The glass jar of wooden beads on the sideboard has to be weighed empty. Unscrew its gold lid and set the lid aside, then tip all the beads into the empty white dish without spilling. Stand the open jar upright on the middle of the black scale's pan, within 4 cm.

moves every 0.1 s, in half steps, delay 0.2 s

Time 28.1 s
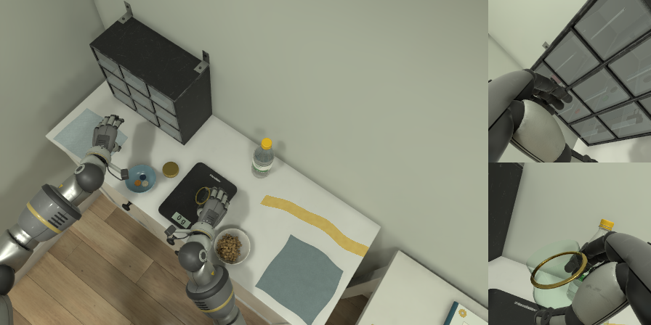C566 R488763339488575565560453565051t520505604i516569605m503569606r489568602l475561591e514785238 L422750382506584554492554416068t512501604i517420605m503420605r490420602l477419590e369727276

R481536535519498557500e504500491
R483544529513500542500e499502492
R486548522508500526500e499502494
R489542514505500514500e507500498
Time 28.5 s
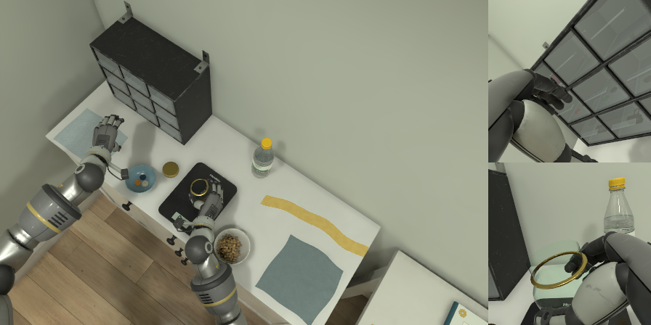C566 R482769348458552575576475560051t520505604i516569605m503569606r489568602l475561591e514786236 L422750382506584554492554416068t512501604i517420605m503420605r490420602l477419590e369727276

R496534505e508498499
R499524502e502500497
R500516500e498500496
R500510500e497502498
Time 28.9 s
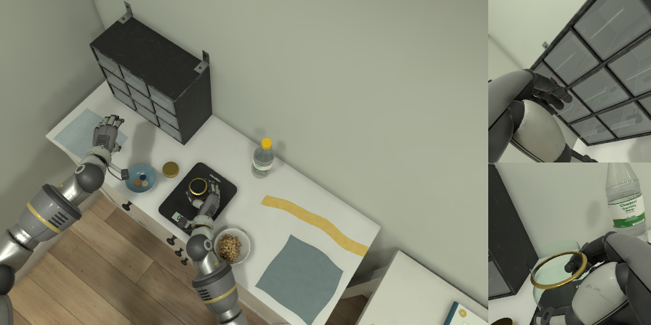C566 R480778351452543576579483559051t520505604i516569605m503569606r489568602l475561591e515786235 L422750382506584554492554416068t512501604i517420605m503420605r490420602l477419590e369727276

R502506501e498502499
R500504500e498500499
hold
hold
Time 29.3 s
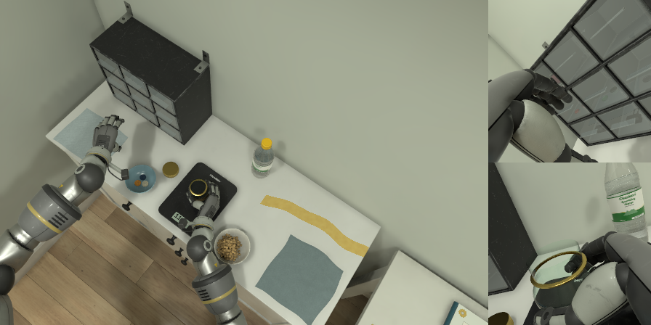C566 R480780352452543576579482559051t521505604i516569605m503569606r489568602l475561591e514786235 L422750382506584554492554416068t512501604i517420605m503420605r490420602l477419590e369727276

hold
R500504500t498542489i501474495m500484496r501495500l501498500
Rt498515499i500491499m500494499r500498500l500499500
Rt499500500i499500500m501500500r500501500l500501500
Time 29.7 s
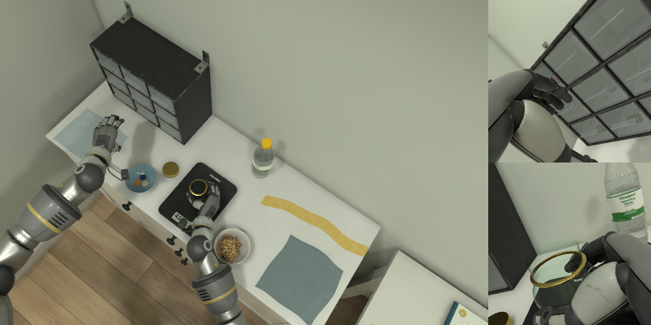C566 R480781352452543576579483559051t521505604i516569605m503569606r489568602l475561591e514786235 L422750382506584554492554416068t512501604i517420605m503420605r490420602l477419590e369727276

Rt499499500i499500500m500501500
Ri499500500r500501500l500502500
Rt499500500i500501500m500501500r500502500l500502500
Rt499498500i500502500m500503500r500504500l500504500
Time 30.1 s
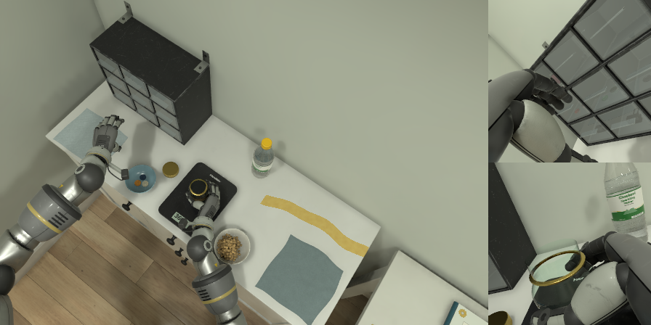C566 R480781352452543576579483559055t523503604i516571605m504571607r489569602l475562592e514786235 L422750382506584554492554416068t512501604i517420605m503420605r490420602l477419590e369727276

Rt496495500i501506500m500506499r500507500l501506500
Rt493495500i501509500m500508499r500509500l501513500
Rt493495500i501510500m500509499r500510500l500516498
Rt495495500i501508500m500509499r500510500l501513496
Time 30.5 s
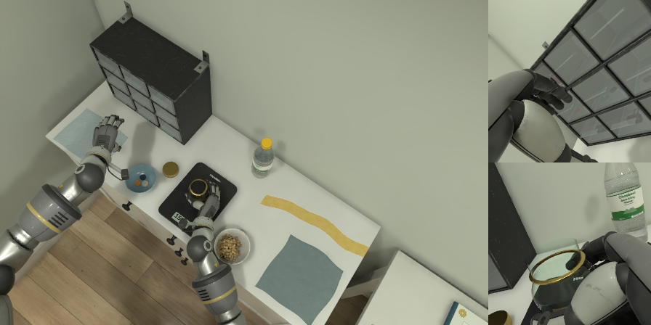C566 R480781352452543576579483559061t521500604i516574605m503574606r489573602l475566592e514786234 L422750382506584554492554416068t512501604i517420605m503420605r490420602l477419590e369727276

Ri500505500m500505500r501506500l501507497
Rt498499501i500501500r501502500
Ri500499500l500502499
R501498498i500499500
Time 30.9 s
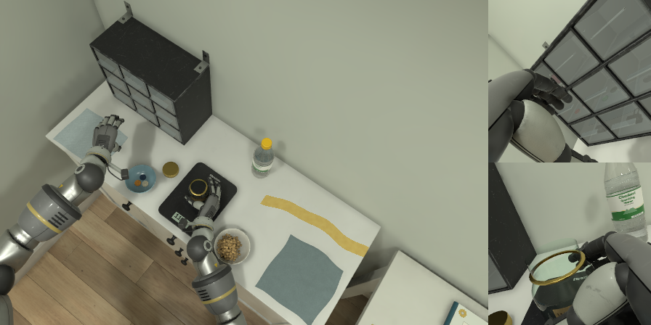C566 R480781352452543576579482559079t514493604i517586605m503584605r489585602l476582589e514786234 L422750382506584554492554416068t512501604i517420605m503420605r490420602l477419590e369727276

R507496490
R517492478
R527484465
R534476455
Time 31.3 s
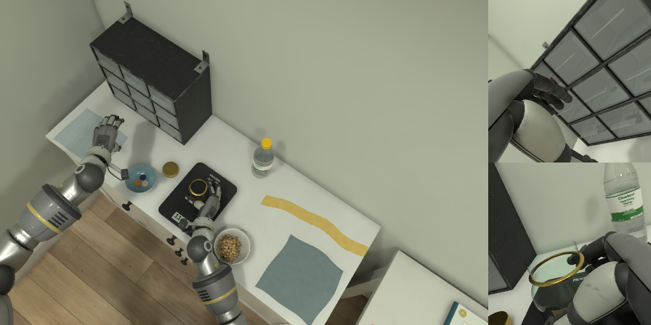C566 R480781351452543576579483559076t513494605i517581607m503585606r490585602l476584588e515786234 L422750382506584554492554416068t512501604i517420605m503420605r490420602l477419590e369727276

R540464447
R544454443e559488462
R541440446
R535432454
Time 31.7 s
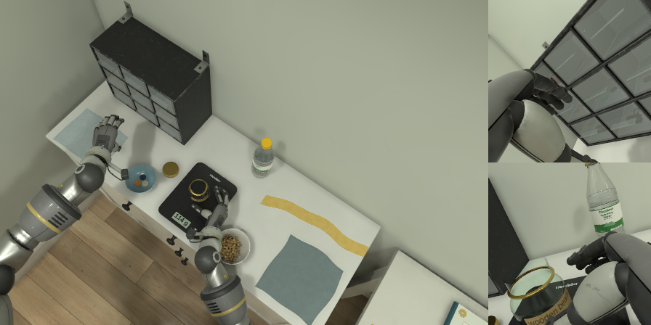C566 R487775342452543576579483559076t513494605i517581607m503585606r490585602l476584588e522785226 L422750382506584554492554416068t512501604i517420605m503420605r490420602l477419590e369727276

R527426465
R518426473e535484517
R510436487e525486527
R504454495
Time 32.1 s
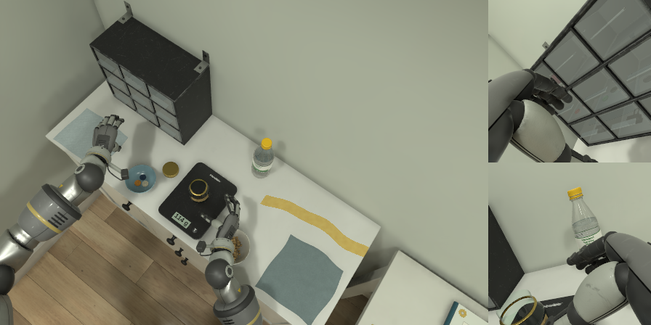C566 R495761331452543576579483559076t513494605i517581607m503585606r490585602l476584588e533782222 L422750382506584554492554416068t512501604i517420605m503420605r490420602l477419590e369727276

R501474498
hold
hold
hold
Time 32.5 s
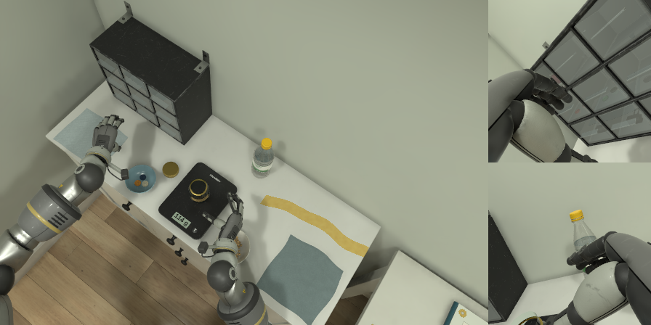C566 R496751329452543576579483559076t513494605i517581607m503585606r490585602l476584588e536780227 L422750382506584554492554416068t512501604i517420605m503420605r490420602l477419590e369727276

hold
hold
hold
R500500500
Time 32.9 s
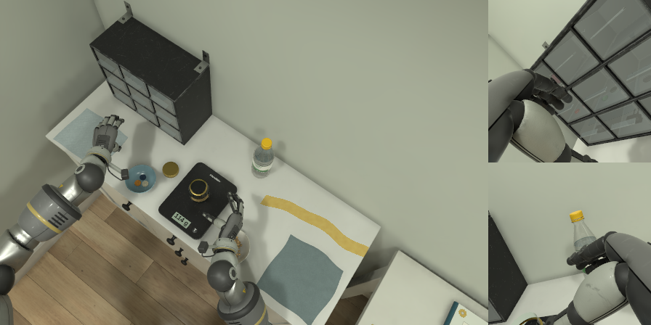C566 R496751329452543576579482559076t513494605i517581607m503585606r490585602l476584588e536780227 L422750382506584554492554416068t512501604i517420605m503420605r490420602l477419590e369727276

hold
hold
hold
hold
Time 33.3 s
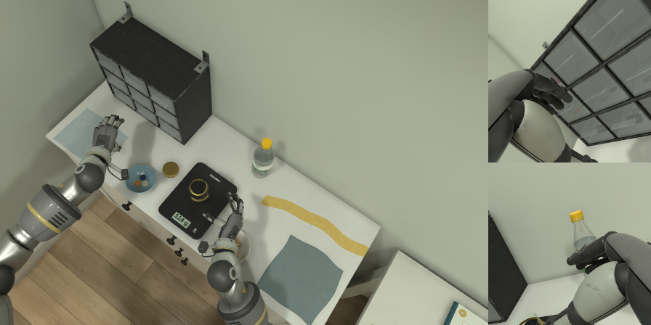C566 R496751329452543576579482559076t513494605i517581607m503585606r490585602l476584588e536780227 L422750382506584554492554416068t512501604i517420605m503420605r490420602l477419590e369727276

done
